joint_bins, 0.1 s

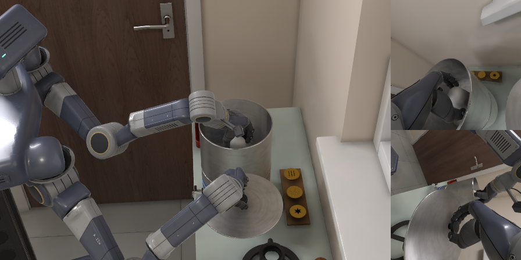R joints 60 64 -48 85 90 -93 -87, 527 -304 302, 50 2 -87, -4 100 0, 24, tips 15 27 124, 24 64 125, 6 66 125, -10 43 56, -22 41 51. L joints -54 75 33 47 -65 -91 47, 590 -103 293, -1 1 -100, -90 -44 1, 56, tips 15 -11 125, 24 -82 125, 6 -82 125, -10 -40 66, -22 -39 60. Torso joints 554. Base. Camera 161 -1295 1569, 18 70 -69, 95 -30 -5

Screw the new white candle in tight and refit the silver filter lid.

128 128 128 128 128 128 128 24 128 128 128 128 128 128 128 128 128 128 128 128 128 128 128 134 140 127 99 122 117 164 148 128 128 128 128 128 128 128 128 128 128 128 128 128 128 128 128 128 128 128
